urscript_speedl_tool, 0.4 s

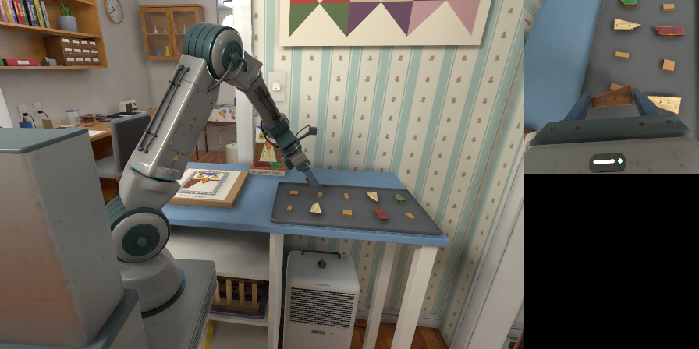R 171 357 872, 57 82 5, 9 0 -100, 76. Base. Camera 421, 0 36 93, 100 0 0

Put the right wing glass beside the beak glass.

speedl(in_tool([-0.089, -0.028, -0.086, 0.62, -0.01, -0.91]), a=5)
rq_move(92)
set_base([0.000, 0.000, 0.000])
